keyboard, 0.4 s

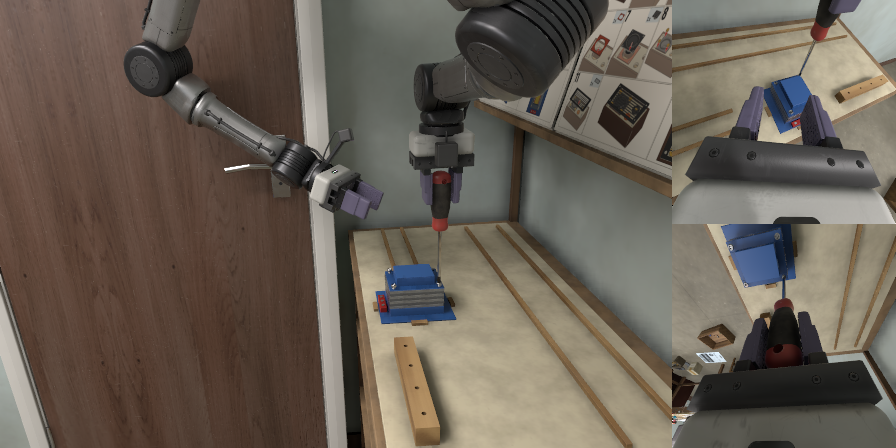R 159 256 815, 0 100 0, 100 0 3, 33. L 46 304 931, 82 36 -44, -47 0 -88, 45. Base. Camera 489, -2 34 94, 100 5 0

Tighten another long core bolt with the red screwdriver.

R> e50 x33
